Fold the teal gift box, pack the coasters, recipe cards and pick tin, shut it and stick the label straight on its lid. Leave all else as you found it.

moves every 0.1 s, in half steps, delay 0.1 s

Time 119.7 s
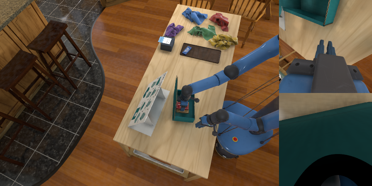C561 R568816396501600500513500599070e642747423 L587804351458591504590542493013e683786343

R505400521
R510420545500500500482
R514456576
R518490600
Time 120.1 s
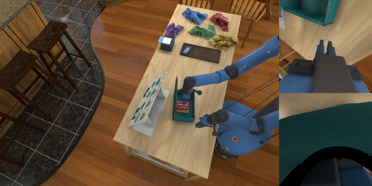C561 R569796403499600499513501599070e644751426 L587804350458591504590542493013e683786343

R519506610
R521508609
R521508609
R521508607502502499500
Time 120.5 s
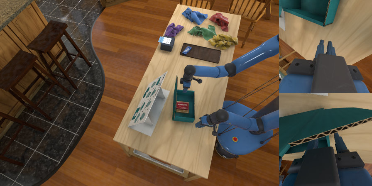C561 R573797426500600499513501599052e648760438 L587804351458591504590542493013e683786343

R519508608503506501500
R519508608501514504500
R519508608499536504500
R519508608499558504500
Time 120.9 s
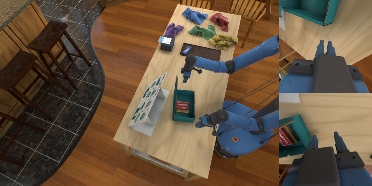C561 R577799450498600500522501598052e653766448 L587804350458591504590542493013e683786343

R521508607500566500500
R521508607499568496500
R520508605498568494500
R520508605501568496500
